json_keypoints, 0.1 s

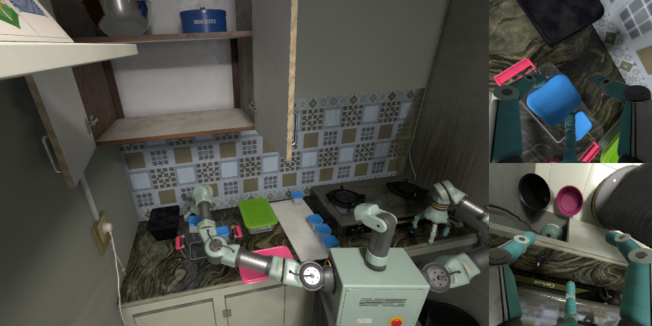R 325 -399 1014, 0 0 -100, 0 100 0, 118, tips 0 -67 147, 58 34 146, -58 34 146. L 451 741 1038, 41 34 -85, 88 12 47, 83, tips 0 49 147, 43 -25 146, -43 -25 147. Base. Camera -636 398 1864, 90 6 -43, 4 -100 -4
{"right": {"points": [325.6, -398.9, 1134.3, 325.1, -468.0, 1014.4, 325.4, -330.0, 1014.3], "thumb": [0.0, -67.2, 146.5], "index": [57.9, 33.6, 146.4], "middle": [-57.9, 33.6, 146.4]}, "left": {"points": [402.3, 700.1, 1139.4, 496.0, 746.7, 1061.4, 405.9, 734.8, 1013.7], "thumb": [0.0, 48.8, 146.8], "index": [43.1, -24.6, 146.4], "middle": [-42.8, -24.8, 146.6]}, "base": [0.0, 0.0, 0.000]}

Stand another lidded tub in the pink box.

{"right": {"points": [325.6, -399.1, 1134.3, 325.1, -467.9, 1014.3, 325.4, -330.3, 1014.3], "thumb": [0.0, -67.6, 146.3], "index": [57.7, 33.3, 146.2], "middle": [-57.7, 33.3, 146.2]}, "left": {"points": [399.8, 706.2, 1135.5, 487.1, 752.4, 1054.4, 409.8, 742.3, 1013.3], "thumb": [0.0, 48.9, 146.2], "index": [36.3, -23.6, 145.7], "middle": [-36.2, -23.5, 146.7]}, "base": [0.0, -0.1, 0.000]}
